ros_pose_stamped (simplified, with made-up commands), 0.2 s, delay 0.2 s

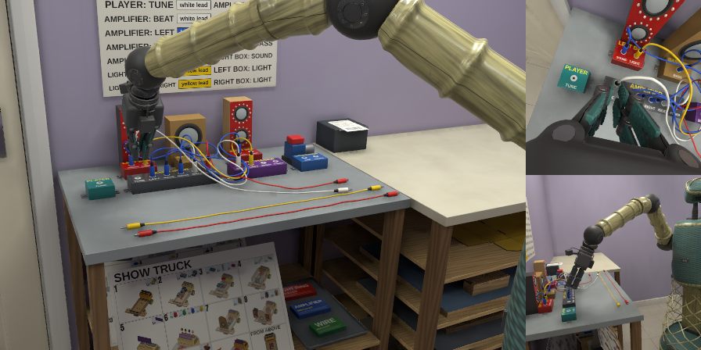R 1046 -139 113, 41 -25 -88, -53 -85 0, 11. Base. Camera 131 739 503, 51 -79 -34, -83 -55 3
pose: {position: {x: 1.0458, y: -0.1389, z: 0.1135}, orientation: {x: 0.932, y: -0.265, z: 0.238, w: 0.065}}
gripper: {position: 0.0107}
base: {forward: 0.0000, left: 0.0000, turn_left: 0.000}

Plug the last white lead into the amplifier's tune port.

pose: {position: {x: 1.0454, y: -0.1387, z: 0.0808}, orientation: {x: 0.932, y: -0.265, z: 0.237, w: 0.066}}
gripper: {position: 0.0000}
